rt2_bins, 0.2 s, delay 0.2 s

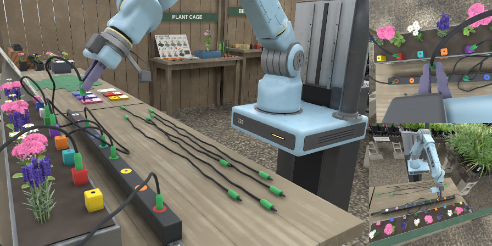R 742 137 228, 65 6 -76, 10 -100 0, 10. Base. Camera 886 800 352, -47 -83 -30, -87 49 0

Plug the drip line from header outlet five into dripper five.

0 141 137 109 128 126 126 255 128 128 128
